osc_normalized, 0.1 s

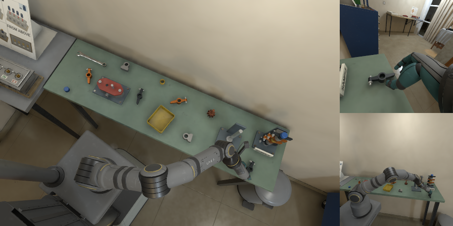R 442 -496 60, 44 -32 -84, -59 -81 0, 23, tips 13 14 104, 13 64 105, 5 37 62. Base. Camera 138 -218 1084, 29 13 -95, 58 -81 6

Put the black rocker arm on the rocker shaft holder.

[0.000, 0.001, -0.004, 0.000, 0.000, 0.000, 0.41, 0.000, 0.000, 0.000, 0.000, 0.000, 0.000, 0.000, 0.000, 0.000, 0.000, 0.000, 0.000]
